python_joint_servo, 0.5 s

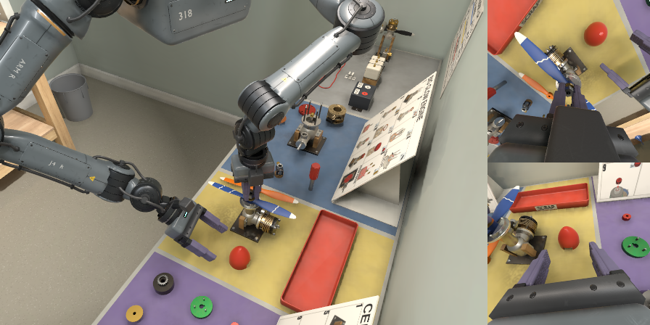R joints 3 62 -72 110 25 -13 -137, 351 -217 56, 70 42 -58, 51 -86 0, 76. L joints 75 -5 -107 88 -74 -14 153, 337 -87 131, 0 0 -100, -50 -87 0, 16. Torso joints 670. Base. Camera 759 -510 838, -52 48 -71, 67 74 2
right.servo_j([0.049, 1.084, -1.260, 1.917, 0.434, -0.234, -2.398])
right.gripper.move(0.076)
left.servo_j([1.316, -0.095, -1.869, 1.531, -1.287, -0.239, 2.677])
left.gripper.move(0.016)
torso.move(0.670)
base.move(0.000, 0.000, 0.000)

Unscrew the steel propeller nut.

left.servo_j([1.317, -0.097, -1.870, 1.531, -1.288, -0.239, 2.674])
left.gripper.move(0.031)
